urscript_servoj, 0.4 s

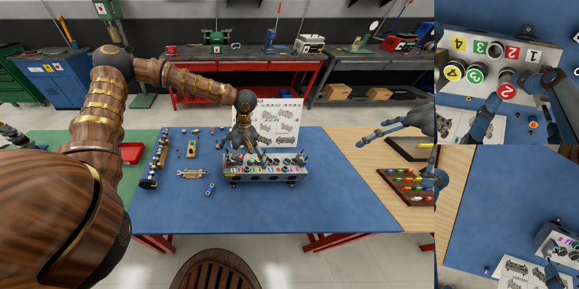R joints 69 102 -80 98 103 -98 -59, 652 -456 303, 0 0 -100, 0 100 0, 195, tips 0 -110 179, 146 0 157, 0 109 179, -146 0 157. L joints 38 106 -100 119 102 -70 62, 569 74 152, -1 -7 -100, -96 27 -1, 25, tips 0 22 179, 116 0 177, 0 -23 179, -116 0 177. Torso joints 266. Base. Head 20 46. Camera 113 26 692, 65 24 -72, 35 -94 0
servoj([1.1959, 1.7724, -1.3944, 1.7093, 1.7960, -1.7117, -1.0234]) # right
rq_move(0) # right
set_thumb([0.000, -0.110, 0.179]) # right
set_index([0.146, 0.000, 0.157]) # right
set_middle([0.000, 0.109, 0.179]) # right
set_ring([-0.146, 0.000, 0.157]) # right
servoj([0.6688, 1.8560, -1.7374, 2.0764, 1.7716, -1.2254, 1.0795]) # left
rq_move(222) # left
set_thumb([0.000, 0.022, 0.179]) # left
set_index([0.116, 0.000, 0.177]) # left
set_middle([0.000, -0.023, 0.179]) # left
set_ring([-0.116, 0.000, 0.177]) # left
set_torso([0.266])
set_base([0.000, 0.000, 0.0000])
set_head([0.3533, 0.7993])

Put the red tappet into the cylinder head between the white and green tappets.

servoj([0.6608, 1.8335, -1.7640, 2.0754, 1.7388, -1.2135, 1.0974]) # left
rq_move(241) # left
set_thumb([0.000, 0.015, 0.176]) # left
set_middle([0.000, -0.014, 0.174]) # left
set_ring([-0.116, -0.001, 0.176]) # left
set_base([0.000, 0.000, -0.0003])
